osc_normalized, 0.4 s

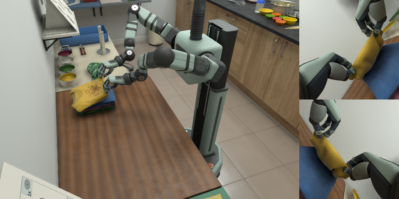R 548 -146 137, 59 8 -80, 77 21 59, 0, tips 16 39 102, 18 52 106, 5 48 106, -11 41 103. L 551 -14 133, 58 -10 -81, -77 24 -59, 0, tips 17 -37 103, 17 -49 106, 8 -47 106, -11 -40 102. Base. Camera 686 1022 835, -27 -75 -60, -94 34 0

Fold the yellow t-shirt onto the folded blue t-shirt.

[-0.074, 0.007, -0.119, 0.004, -0.020, -0.001, 1.00, 0.000, 0.000, 0.000, 0.000, 0.000, 0.000, 0.000, 0.000, 0.000, 0.000, 0.000, 0.000, -0.078, 0.004, -0.123, 0.001, -0.024, -0.003, 1.00, 0.000, 0.000, 0.000, 0.000, 0.000, 0.000, 0.000, 0.000, 0.000, 0.000, 0.000, 0.000, 0.000, 0.000, 0.000]
